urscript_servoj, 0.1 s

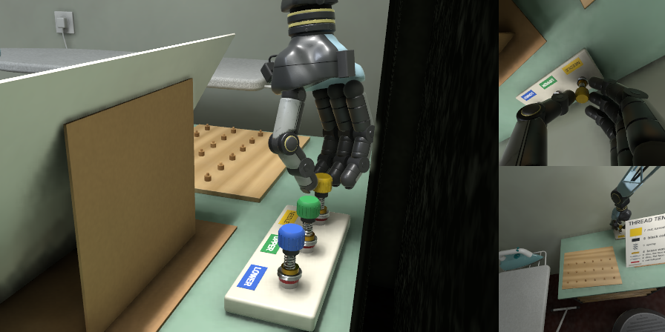R joints -2 45 7 96 -27 34 -19, 802 40 856, 15 -15 -98, 68 73 -1, 23, tips 0 -24 176, 30 20 177, 0 22 179, -30 18 177. Torso joints 497. Camera 843 -566 1077, -21 92 -34, 97 23 2
servoj([-0.0278, 0.7888, 0.1212, 1.6828, -0.4631, 0.5870, -0.3385])
rq_move(217)
set_thumb([0.000, -0.024, 0.176])
set_index([0.030, 0.020, 0.177])
set_middle([0.000, 0.022, 0.179])
set_ring([-0.030, 0.018, 0.177])
set_torso([0.497])

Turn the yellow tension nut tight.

servoj([-0.0080, 0.7851, 0.1431, 1.6916, -0.4812, 0.5744, -0.3969])
rq_move(218)
set_index([0.030, 0.020, 0.178])
set_middle([0.000, 0.023, 0.179])
